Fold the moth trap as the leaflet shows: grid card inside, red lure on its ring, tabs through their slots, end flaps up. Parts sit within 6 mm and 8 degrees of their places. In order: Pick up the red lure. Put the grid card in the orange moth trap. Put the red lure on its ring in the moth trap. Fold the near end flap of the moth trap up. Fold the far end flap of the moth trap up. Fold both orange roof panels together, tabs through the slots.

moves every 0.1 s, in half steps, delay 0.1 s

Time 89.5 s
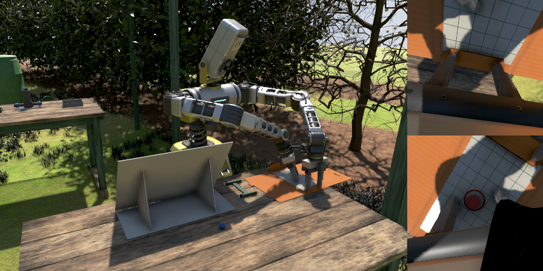C519 R607662574541591489474500403059e527582549 L619662551504600493587500550060e617582622

hold
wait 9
L502502499
L505492496
L507482490
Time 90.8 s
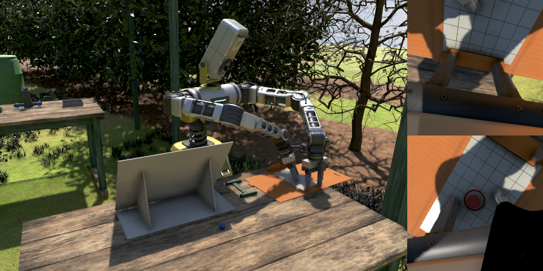C519 R607662574541591489474500403059e527582549 L619662551504600493587500550060e617582622

L510480484
R500514500 L511482482
R498506501 L513482476
R498494501 L516480473
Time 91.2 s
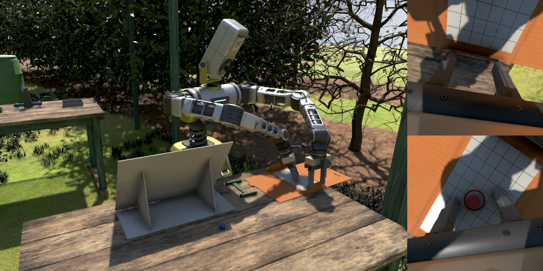C519 R607662574541591489474500403059e527582549 L621657547504600493587500550060e616581621

R498474501 L510470480
R498458501e500486496 L505464491e495478494
R498470501e496482495 L503474497
hold
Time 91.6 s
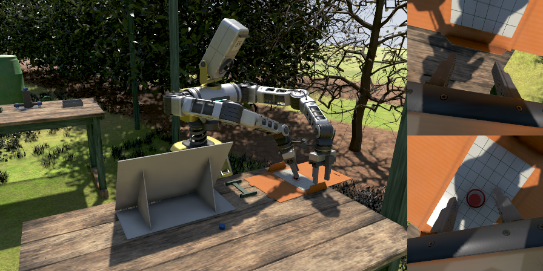C519 R607656574541591489474500403060e526579548 L623651544504600493587500550060e614579617

hold
hold
R500500500499500498460 L514496525498476501460
R502500499499500498460 L528492551498448501460
